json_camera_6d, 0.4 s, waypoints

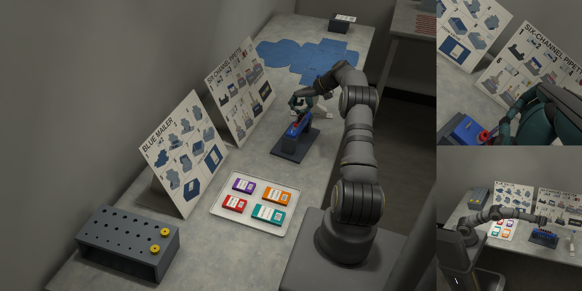R 285 -118 1459, -14 83 54, -86 -37 35, 2, tips 15 28 90, 15 48 92, 6 37 53. Base. Camera 991, 2 -78 -63
{"arm": {"position": [0.285, -0.118, 1.459], "rotation": [-0.488, 0.420, -0.765, -0.862, -0.368, 0.348], "gripper": 0.002, "thumb": [0.015, 0.028, 0.090], "index": [0.015, 0.048, 0.092], "middle": [0.006, 0.037, 0.053]}, "base": [0.000, 0.000, 0.000]}

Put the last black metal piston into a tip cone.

{"arm": {"position": [0.283, -0.117, 1.459], "rotation": [-0.486, 0.421, -0.766, -0.863, -0.367, 0.347], "gripper": 0.000, "thumb": [0.016, 0.034, 0.087], "index": [0.016, 0.042, 0.088], "middle": [0.006, 0.037, 0.053]}, "base": [0.000, 0.000, 0.000]}
